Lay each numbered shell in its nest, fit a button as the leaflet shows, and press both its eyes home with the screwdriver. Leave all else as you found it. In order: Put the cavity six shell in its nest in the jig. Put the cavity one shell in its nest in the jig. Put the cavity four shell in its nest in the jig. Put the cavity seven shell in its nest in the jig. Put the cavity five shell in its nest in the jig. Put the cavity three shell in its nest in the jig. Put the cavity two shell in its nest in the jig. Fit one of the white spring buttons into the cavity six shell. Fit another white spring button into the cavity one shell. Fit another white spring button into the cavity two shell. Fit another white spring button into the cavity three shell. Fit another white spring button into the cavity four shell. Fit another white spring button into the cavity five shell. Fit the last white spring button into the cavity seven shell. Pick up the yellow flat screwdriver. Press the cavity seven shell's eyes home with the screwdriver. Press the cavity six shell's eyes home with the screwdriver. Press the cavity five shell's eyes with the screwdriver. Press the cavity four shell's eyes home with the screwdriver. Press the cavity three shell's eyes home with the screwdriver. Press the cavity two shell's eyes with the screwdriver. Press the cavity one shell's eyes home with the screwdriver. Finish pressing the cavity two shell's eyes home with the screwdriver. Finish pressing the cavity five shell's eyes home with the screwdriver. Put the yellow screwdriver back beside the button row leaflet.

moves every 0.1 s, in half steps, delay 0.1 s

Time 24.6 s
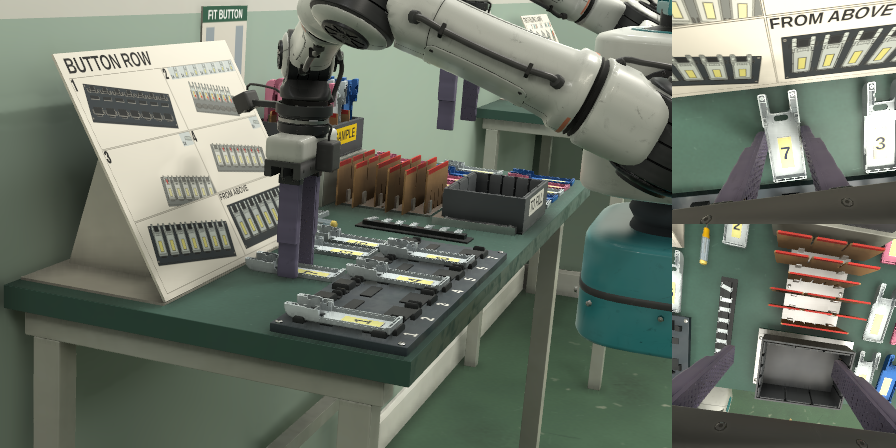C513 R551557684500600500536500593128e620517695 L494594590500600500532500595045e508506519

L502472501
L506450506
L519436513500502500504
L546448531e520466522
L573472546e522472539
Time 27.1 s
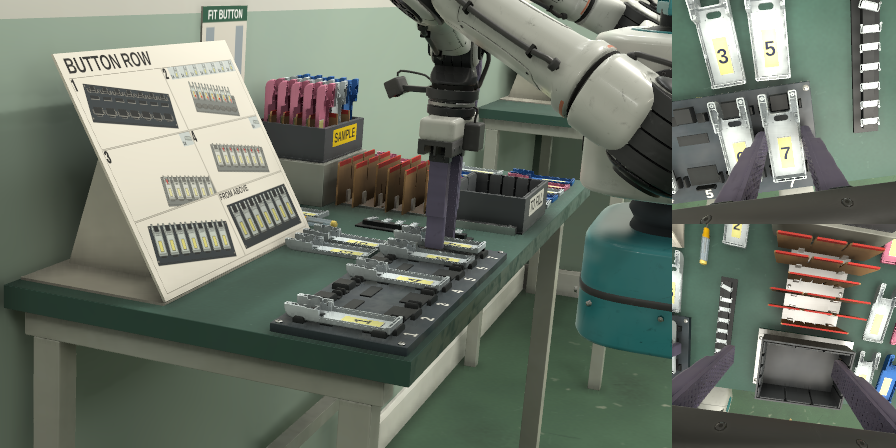C513 R551557684500600500536500593128e620518695 L542590621500600500536500593044e525501551

L500504500500498500507
hold
hold
hold
hold
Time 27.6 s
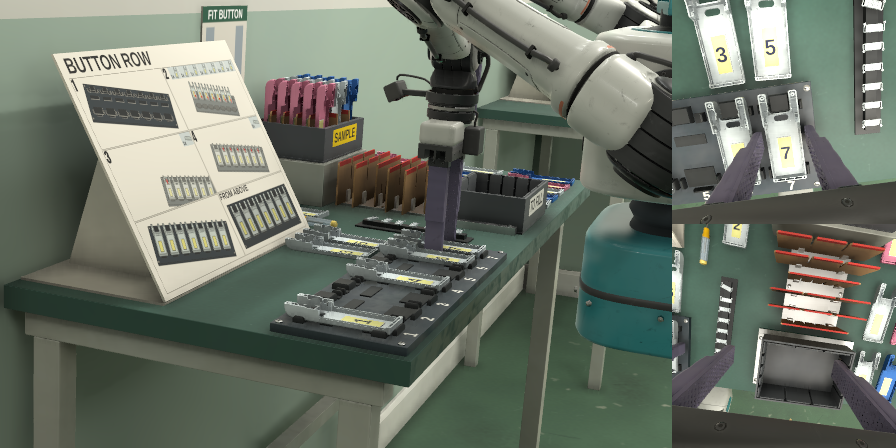C513 R551557684500600500536500593128e620518695 L542591621500600500535500594051e525501552

hold
hold
L500486500
L500470500
L500452500e510474491
L500440500
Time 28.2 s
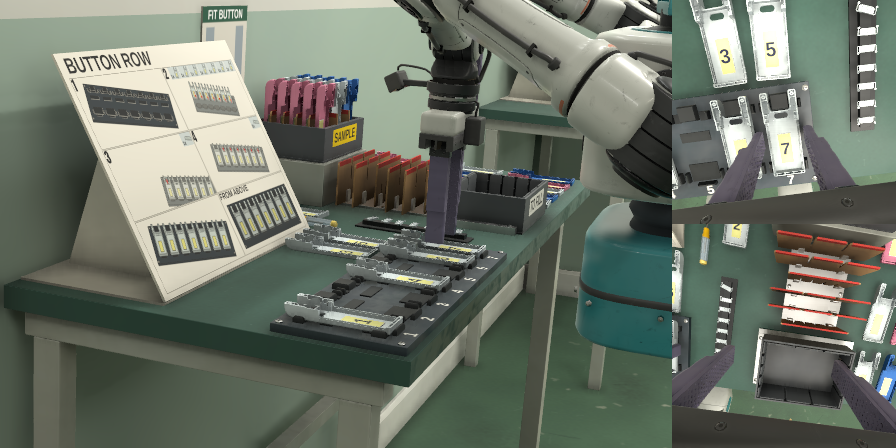C513 R551557684500600500536500593128e620518695 L542585621500600500535500594051e526498550

L500448500
L501468498
L500486500
hold
hold
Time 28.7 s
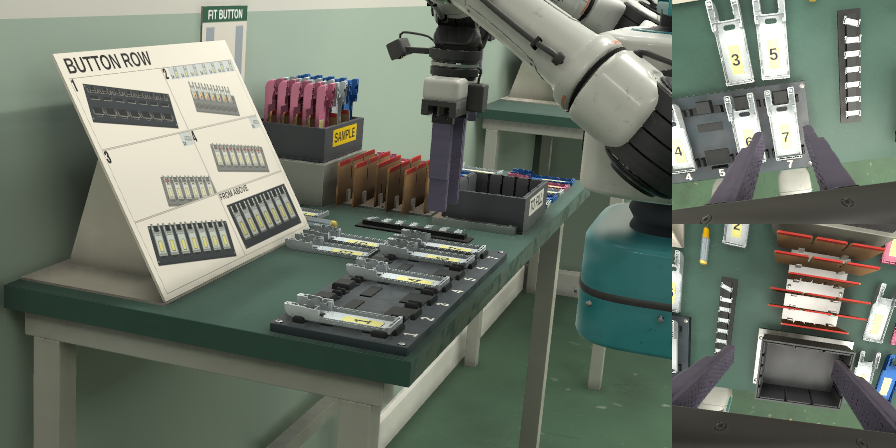C513 R551557684500600500536500593128e620518695 L542577621500600500535500594051e528495549

hold
B496500500
B484500500
B469500500
B456500500
B448500500
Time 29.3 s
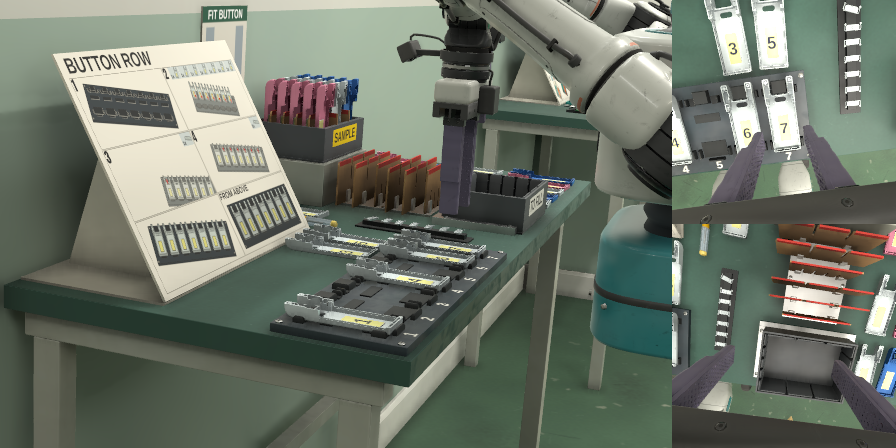C513 R559557681500600500536500593128e631518691 L550577618500600500535500594051e539495545

B447500500
B452500500
B463500500
B478500500
B493500503
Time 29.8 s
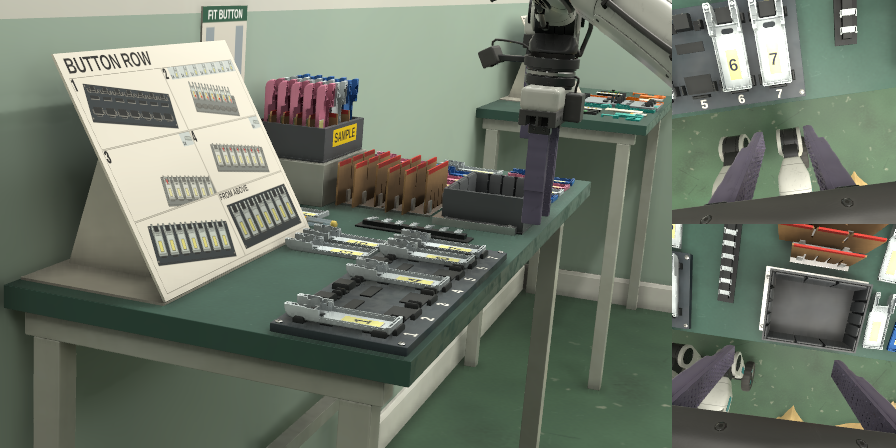C513 R583556672500600500536500593128e652518683 L574576609500600500535500594051e560495537

B501500515
B502500533
R499500497 L499500497 B501500548
R499500497 B500500551
R498500499 B499500544
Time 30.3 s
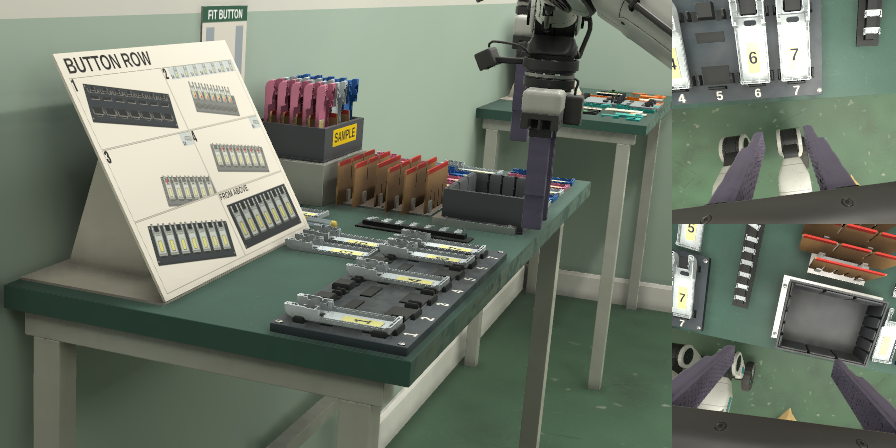C513 R570557664500600500525500597128e634518683 L567577601500600500524500597051e562495526

B499500528
hold
R503500503 L501500503
hold
R500500500
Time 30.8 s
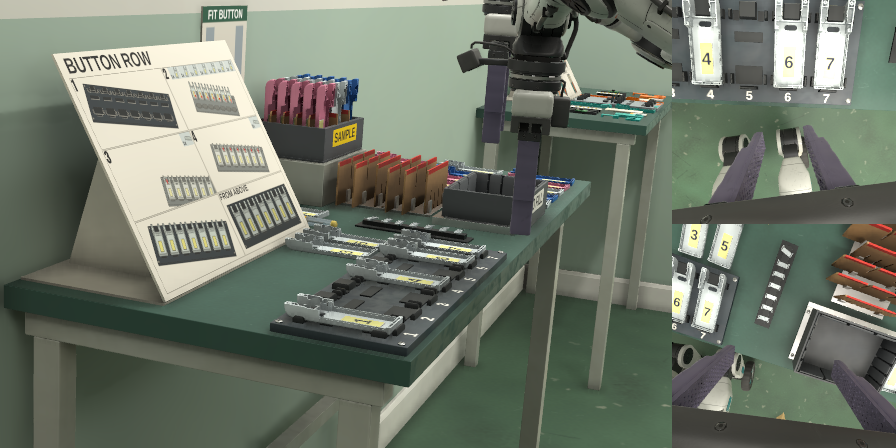C513 R562557659500600500519500598128e628518682 L564577596500600500518500598051e563495522

hold
hold
hold
R489506494500502500500 L499498485
R475512487 L497496467
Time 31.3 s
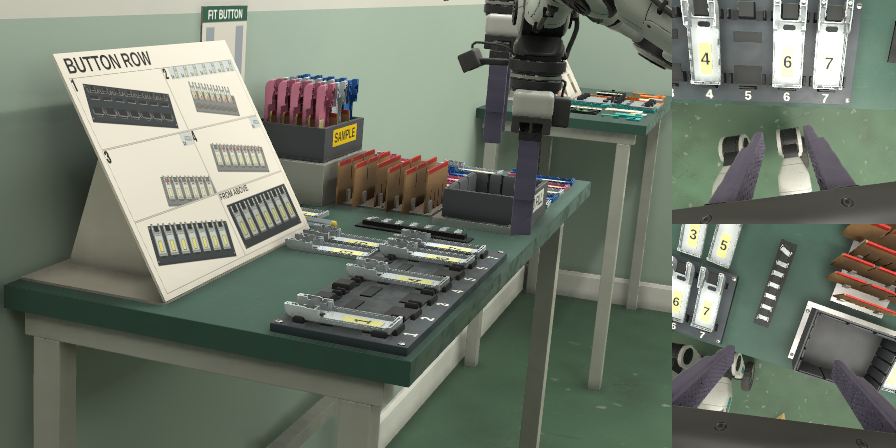C513 R561557659500600500519500598128e627518682 L564577594500600500518500598051e563494521

R453520477500506500500 L491494440
R435528467500508500460 L489492416
R425534461500510500460 L486492400e486478406
R421536460500510500460 L487490396e492478402
R420536462499510502460 L488490394e497486399
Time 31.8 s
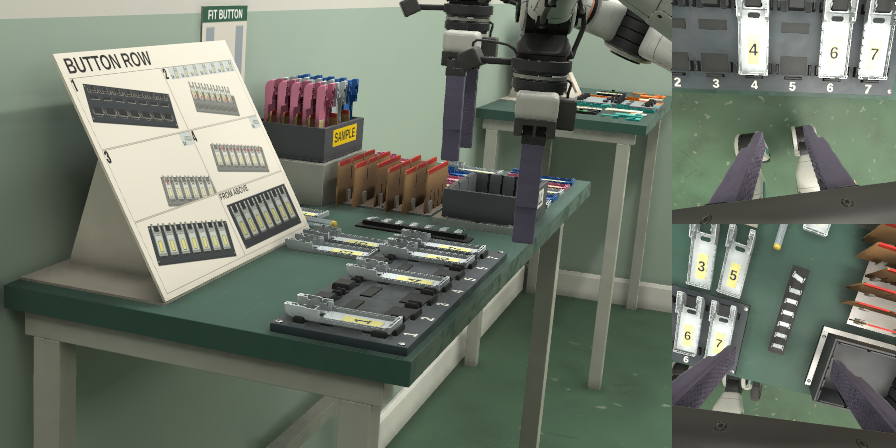C513 R544565650501600500526500596103e611516676 L561574572500600501518499598051e559489498

R420536462501510503460 L488490394e501492399
R420536462501510503464 L488490394e506498398
R419536459499510502500 L485490395e513502396
R421536460499510502500 L485492395e519508397
R422538462501510503500 L488490394e525514397
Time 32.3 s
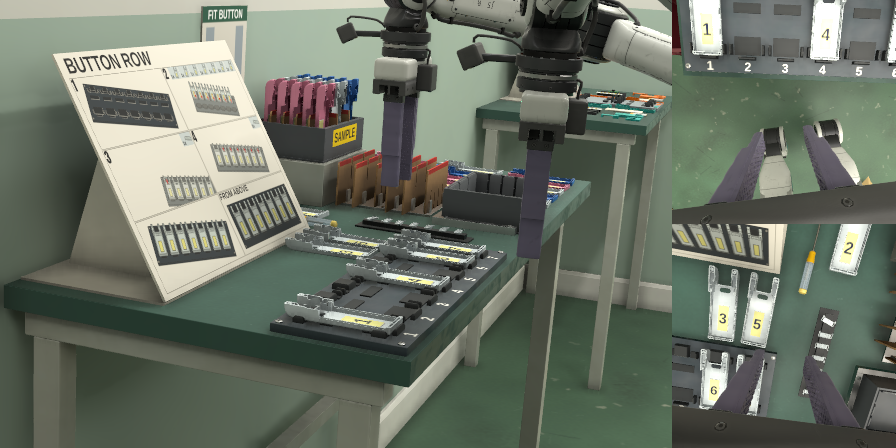C513 R522575639501600500536500593052e592517663 L558572543500600501518499598051e562489469

R431540468501508503500 L488488394e533520399
R445544475499506502500 L487490396e539526401
R469538487499504502500 L487490396e544532405
R487526495 L486490394e549536409
R498512499 L486490394e553542415
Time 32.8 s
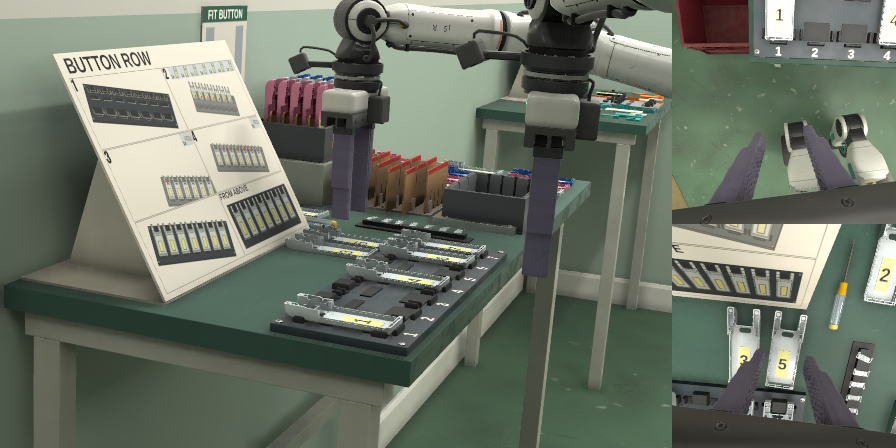C513 R510585633501600500540500592052e582521653 L554569514500600501518499598051e573497441

L485490395e554548424
L487492402e552550435
L488492413e548544447
L493494436
L495496460
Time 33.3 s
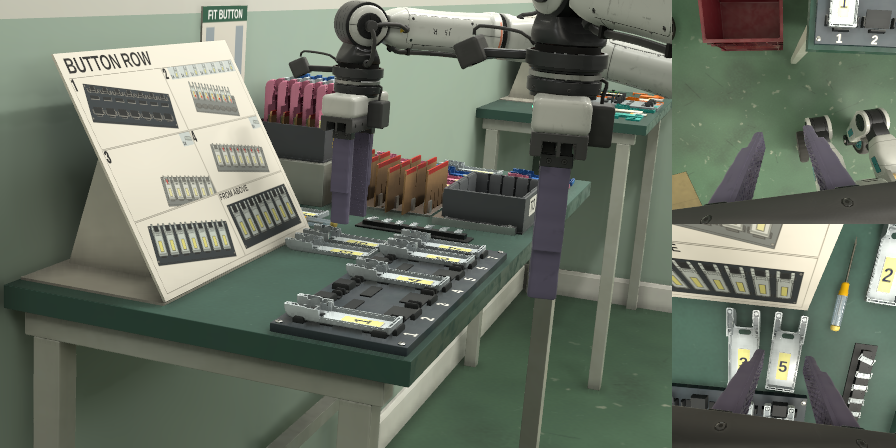C513 R510585633500600500540500592052e582522654 L552567492500600501518499598051e585508426

L496498480
hold
hold
hold
R499506502
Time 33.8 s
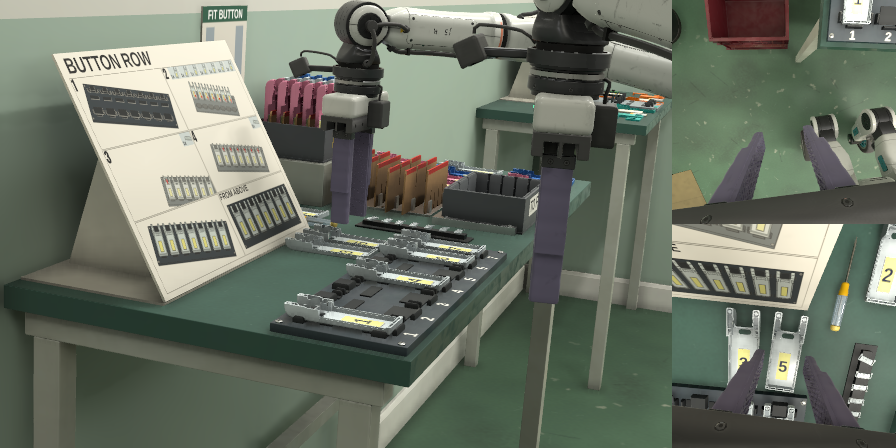C513 R510585633500600500540500592052e582522654 L551567488500600500518500598051e588511423

R501514503
R502524505502502501500
R502532505
R501530503
R500522500
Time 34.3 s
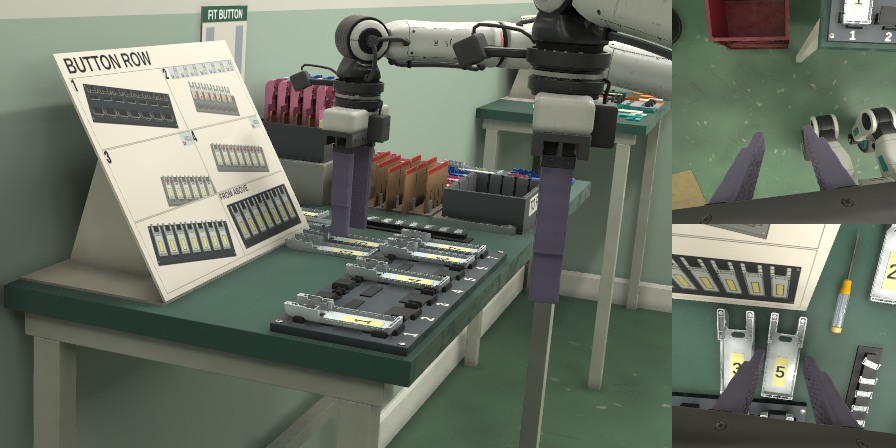C513 R511592634500600500541500591052e583524655 L551567488500600500518500598051e588511423

R498512499
R498508499
hold
R500502500
R500500500500500500487
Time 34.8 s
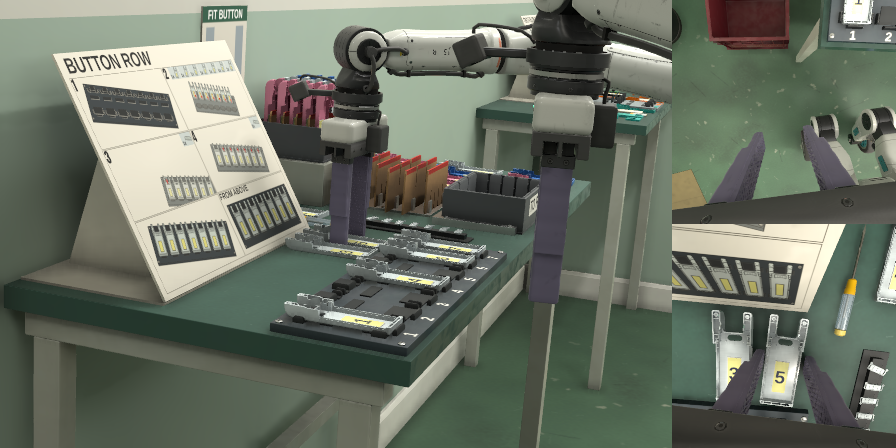C513 R510594634500600500541500591052e583525655 L551567488500600500518500598051e588511423

hold
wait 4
R500500500500500500493
hold
hold
R500488500500500500504
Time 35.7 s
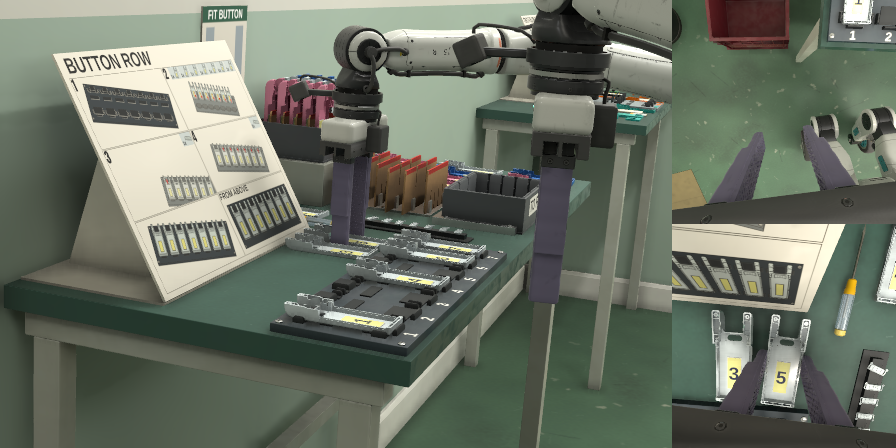C513 R510594634500600500541500591044e583525655 L551567488500600500518500598051e588511423

R503472499
R506450489
R510438476
R523452451500498500500
R537474424501496498500
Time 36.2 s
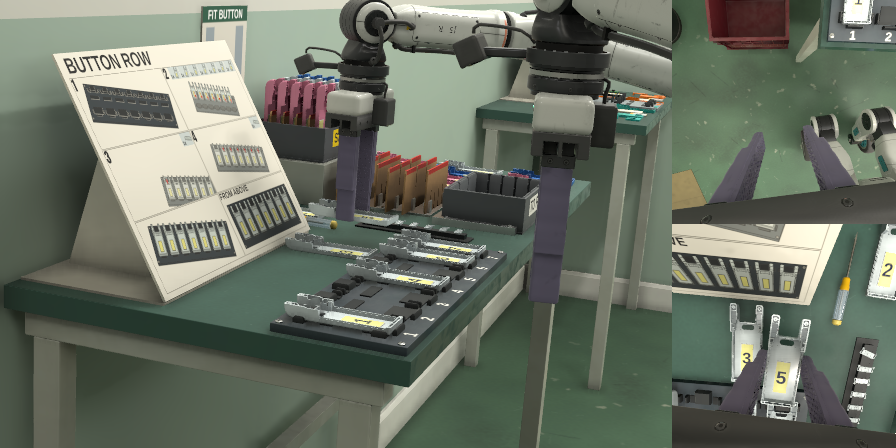C513 R513582628499600500540500591044e584520655 L551567488500600500518500598051e588511423

R543490411499496497500
R545496408498496499500e498486493
R545500408498496499500e494486487
R545502408
R540508414498496499500
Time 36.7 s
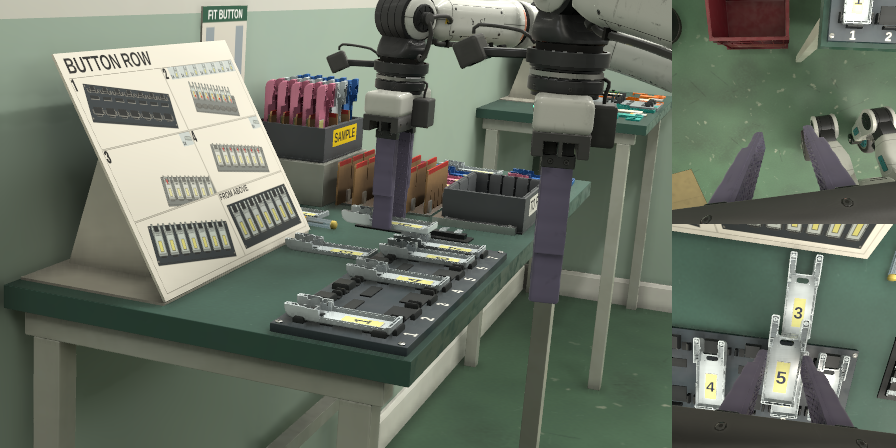C513 R525581603500600501537500593044e582517652 L551567488500600500518500598051e588511423

R534516427
R522520455
R509520480
hold
R500504500
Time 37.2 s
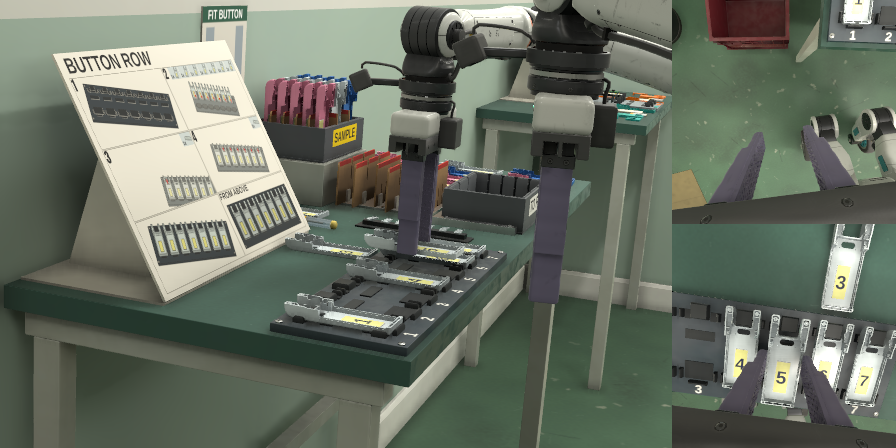C513 R530585592500600500536500593044e580518649 L551567488500600500518500598051e588511423

hold
hold
R499508502
R501516503
R501522503
R499522502
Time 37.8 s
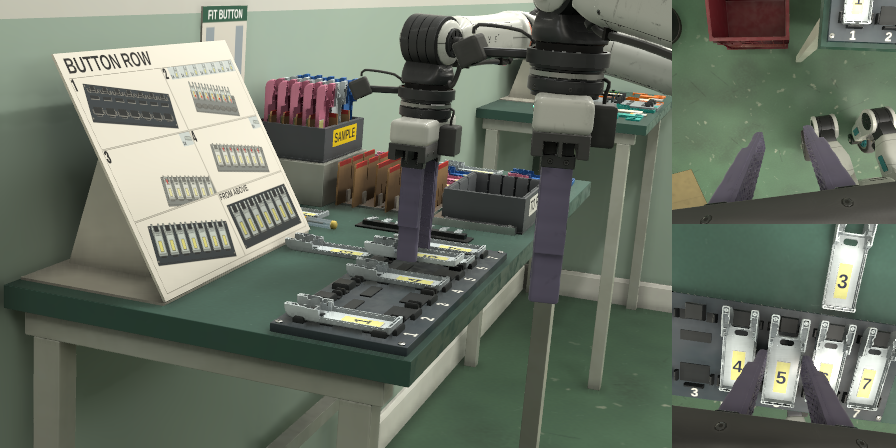C513 R531588593500600500536500593044e580519650 L551567488500600500518500598051e588511423

R499518502
R501512503500500500510
R502506501501500498507
hold
hold
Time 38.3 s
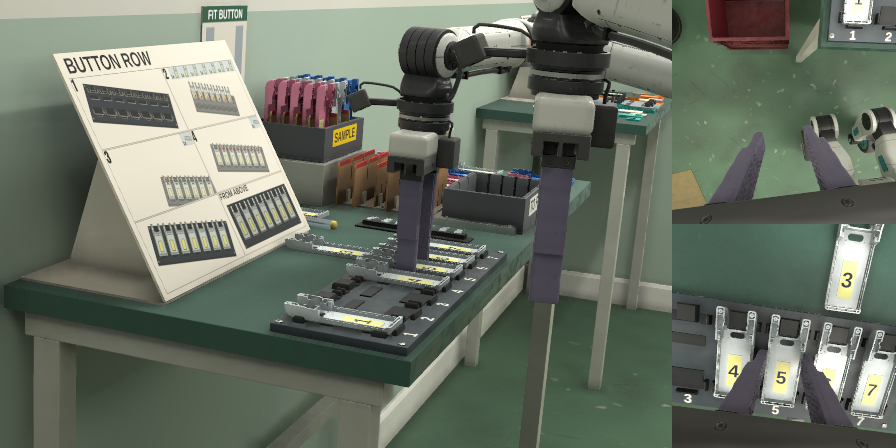C513 R531591593500600500536500593051e580521649 L551567488500600500518500598051e588511423

hold
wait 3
R500488500
R497474503
R487458514
R473452529
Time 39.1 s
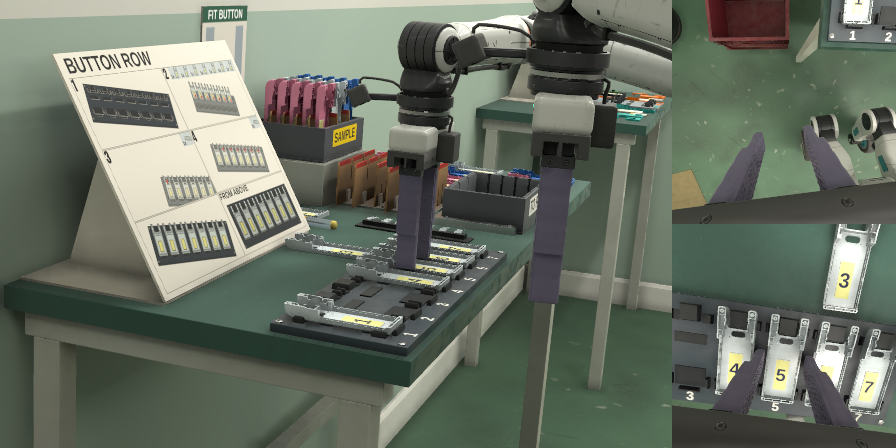C513 R530587594501600500536500593051e580519649 L551567488500600500518500598051e588511423

R453466549500498500500
R437490565
R432502574
R432502574
R437506567
